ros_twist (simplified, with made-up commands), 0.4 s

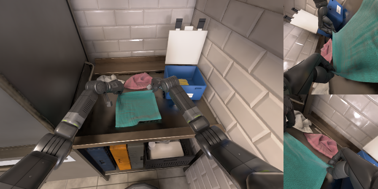R 658 -144 903, 19 10 -98, 97 16 21, 0, tips 15 39 124, 22 51 126, 7 48 126, -12 47 121, -27 49 109. L 657 84 902, 44 5 -90, -43 89 -16, 0, tips 13 -42 124, 22 -51 126, 2 -48 125, -12 -47 122, -27 -49 109. Base. Head -6 46. Camera 74 -8 1475, 69 -7 -72, -10 -100 0

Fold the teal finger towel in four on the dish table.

right_twist: {linear: {x: 0.000, y: 0.000, z: 0.000}, angular: {x: 0.00, y: 0.01, z: 0.00}}
right_gripper: {position: 0.000}
right_thumb: {thumb_x: 0.000, thumb_y: 0.000, thumb_z: 0.000}
right_index: {index_x: 0.000, index_y: 0.000, index_z: 0.000}
right_middle: {middle_x: 0.000, middle_y: 0.000, middle_z: 0.000}
right_ring: {ring_x: 0.000, ring_y: 0.000, ring_z: 0.000}
right_little: {little_x: 0.000, little_y: 0.000, little_z: 0.000}
left_twist: {linear: {x: 0.018, y: 0.016, z: -0.028}, angular: {x: 0.00, y: 0.00, z: 0.00}}
left_gripper: {position: 0.016}
left_thumb: {thumb_x: -0.013, thumb_y: 0.121, thumb_z: 0.049}
left_index: {index_x: 0.008, index_y: -0.092, index_z: 0.028}
left_middle: {middle_x: -0.003, middle_y: -0.063, middle_z: 0.013}
left_ring: {ring_x: -0.001, ring_y: -0.039, ring_z: 0.000}
left_little: {little_x: -0.002, little_y: -0.044, little_z: 0.002}
cmd_vel: {linear: {x: 0.000, y: 0.000}, angular: {z: 0.000}}
head: {pan: 0.00, tilt: 0.00}
